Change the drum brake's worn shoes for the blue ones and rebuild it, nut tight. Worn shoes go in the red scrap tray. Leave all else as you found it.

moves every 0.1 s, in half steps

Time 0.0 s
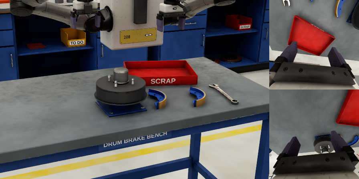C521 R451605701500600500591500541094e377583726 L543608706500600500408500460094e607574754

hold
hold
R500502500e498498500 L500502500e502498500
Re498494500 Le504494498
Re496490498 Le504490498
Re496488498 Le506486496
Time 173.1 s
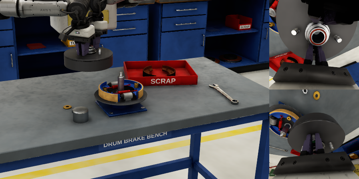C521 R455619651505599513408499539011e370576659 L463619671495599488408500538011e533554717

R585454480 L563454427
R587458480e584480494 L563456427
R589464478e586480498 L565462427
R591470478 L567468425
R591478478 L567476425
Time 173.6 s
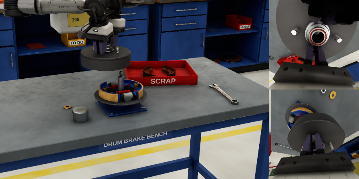C521 R471615640505599513408499539011e391573657 L480615661495599488408500539011e541556721

R589484480 L567484427
R579496486 L558494434
R566506495 L542504443e504512498
R545514507 L521512456
R527512518 L504510468
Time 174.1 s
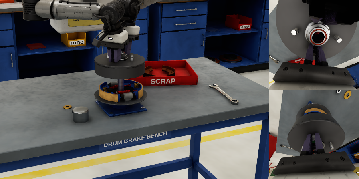C521 R485621631505599513408500539011e408576659 L494621652494599488408500539011e545561721

R520500523 L494498472
R518486523 L494484472
R520478523
hold
R520480523
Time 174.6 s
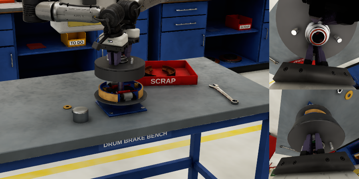C521 R485622631505599513408500539011e408578658 L494623652494599488408499539011e545563721

R524486524 L498482472
R526492522 L502490472
R526502522 L502500472
R524512524 L498508472
R520518525e506508502 L496516472
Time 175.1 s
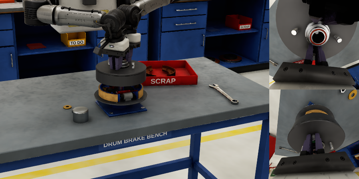C521 R486627631505599513408500539011e410580659 L495627652494599488408500539011e546566720

R518520525 L494518472
R520524523 L494522470e491512493
R520522523 L496518470e491510493
R520512523 L496510470e491508493
R520506523 L496504470
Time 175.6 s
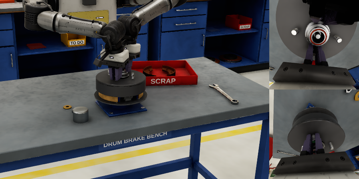C521 R486638631505599513408500539011e410585658 L495639652494599488408499539011e546571719

R520502523 L496500470
R520502523 L494498470
R520500523 L496496470
R520500523 L496496470
R520498523 L496496470
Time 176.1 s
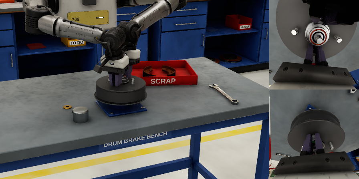C521 R486644631505599513408500539011e410588659 L495644652494599488408499539011e546574718

R520498523 L496494470
R520498523 L496496470
hold
hold
R517498517506496498514 L498498478488498503514
R515498509 L501498484
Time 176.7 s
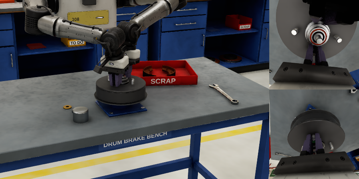C521 R486644631505599513408500539011e410589659 L495644652495599488408500538011e546574718

R510498503 L503498492
R508498497 L506496496
L504496500
R498496500 L500494502
R498480500 L500478500
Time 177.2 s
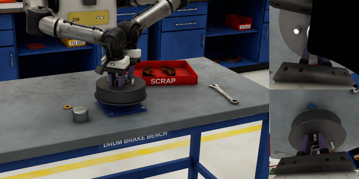C521 R487643631506599516407500537025e411589659 L495643652494598484407500538025e548574720

R498462498502502500520 L502458500500496502500e502474506
R492460499500504500500 L511452507502484502500e509464513
R480472501498510502500 L523460520506464504500e517468519
R454486507496522504500 L543468539511436507500e534468534
R426498509497532508500e421482487 L560474556513414509500e547466547
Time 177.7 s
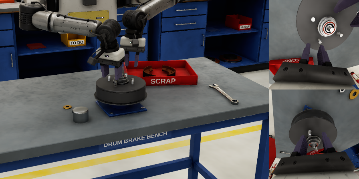C521 R480636632506599513412499548045e405585657 L502633657495599487400495503025e552566724

R403510511495542508500e399484489 L573480565513404509500e554466556
R389520514493548509500e387490496 L577484571513400507500e556470562
R383532514493550509500 L584486576512398505500e557472570
R385538514493548509500 L588490580512400503500e555474576
R391548514493548509500 L596492584512402503500e556478584
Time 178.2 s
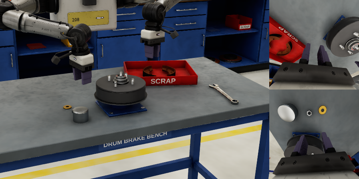C521 R451643635502600504441498581045e376583657 L524629677498600494437495423025e567558742

R403554513492544507500 L596492586512408501500e554484588
R426562509494532504500 L590494580510424499500e548490587
R454562505496520502500 L577498569506444498500e537496576
R480552501498510502500 L560498550504468498500e528500560
R496538500 L540496533502486500500e519502543
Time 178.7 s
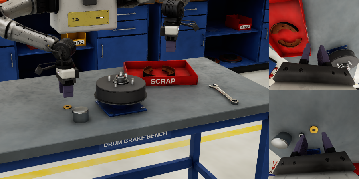C521 R437658637500600500460500592045e362588660 L544628695500600500484500401025e579556763

R502520498 L519498517
R500508500
hold
L500500498
hold
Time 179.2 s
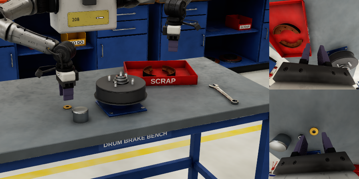C521 R437660637500600500460500591045e363590660 L546628696500600500485500401025e580556766

hold
hold
R500518500
R502538500
R502548500
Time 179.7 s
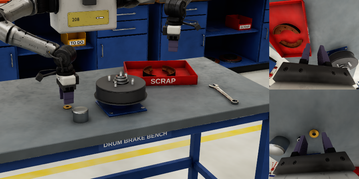C521 R437665637500600500460500591045e364592660 L546628696500600500485500401025e580556766

R502542500
R500530500
R498518500
R500508500
hold
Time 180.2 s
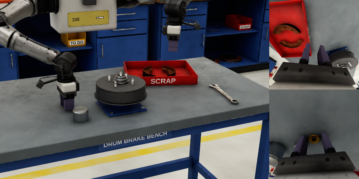C521 R437671637500600500460500591045e365596660 L546628696500600500485500401025e580556766

hold
R500500500500500500460
R500500500500500500460
R500500500500500500460
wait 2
R500500500500500500464
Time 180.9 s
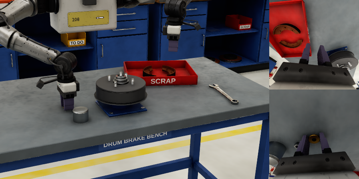C521 R437671637500600500460500591033e365596660 L546628696500600500485500401025e580556766

hold
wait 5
R500478500
R504454500
R520428501
R540416503e520460493
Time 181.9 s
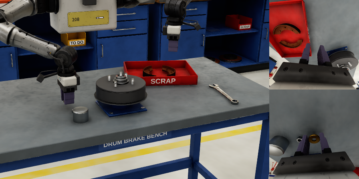C521 R438665637500600500460500591033e365592660 L545628696500600500485500401025e580556766

R563410506e543452487
R577410507
R587414506
R593418508
R595426509
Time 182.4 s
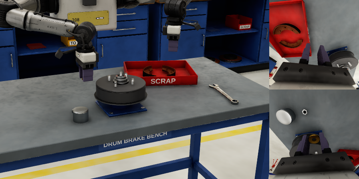C521 R457642639499600500460500591033e381581657 L545628696500600500485500401025e580556766

R597430509e588464500
R599436509e591464506
R597444507
R585460508
R567478507
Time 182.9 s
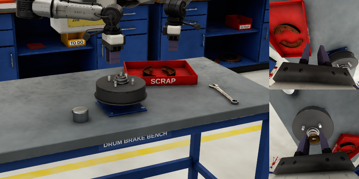C521 R484624641499600500460499591033e405574658 L546628696500600500485500401025e580556766

R540502503
R520522501
R506534500
R502534500
R500522500
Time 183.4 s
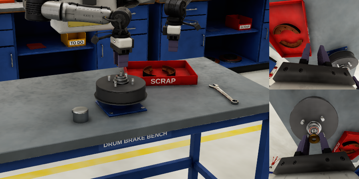C521 R490629641500600500460500591033e411577659 L546628696500600500485500401025e580556766

hold
hold
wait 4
R500502500
R500506500
R500512500
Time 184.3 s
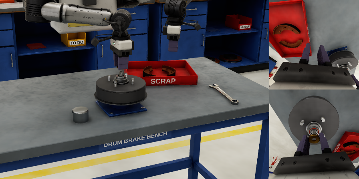C521 R490630642500600500460500591033e411578659 L546628696500600500485500401025e580556766

R500512500
R500512500e500500500
R500510500e500500500
R500510500e498502500
R500512500
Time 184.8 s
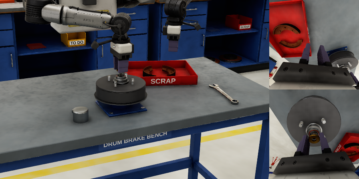C521 R490633642500600500460500591033e411579659 L546628696500600500485500401025e580556766

R500510500
R500510500
R500510500
R500512500
R500512500
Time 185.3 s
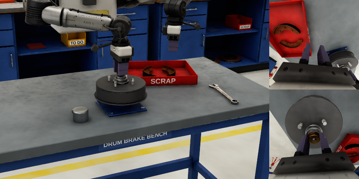C521 R490636642500600500460500591033e411581659 L546628696500600500485500401025e580556766

R500512500
R500512500
R500510500
hold
hold
R500500500
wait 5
R500500500500500500512
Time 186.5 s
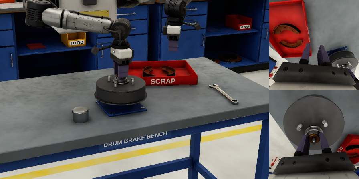C521 R490638642500600500460500591033e411582659 L546628696500600500485500401025e580556766

hold
hold
hold
hold
hold
R500492500
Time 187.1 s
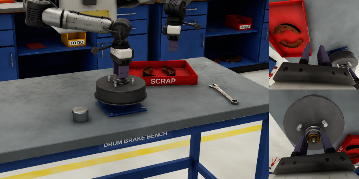C521 R490638642500600500460500591045e411582659 L546628696500600500485500401025e580556766

R500474500
R496464498500500498485
R485470493
R467486488
R447500482
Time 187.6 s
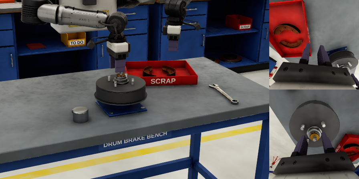C521 R485632640500600500460500591039e407579658 L546628696500600500485500401025e580556766

R424514473
R405526467e419508490
R399538465e413510494
R397544463e414516498
R401552467500502502500
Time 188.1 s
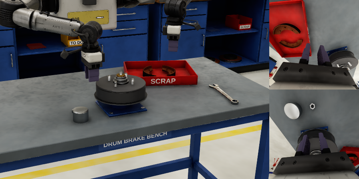C521 R460641631500600500460500592030e386582656 L546628696500600500485500401025e580556766

R408560468
R424566473
R451568481
R473562490
R492548497
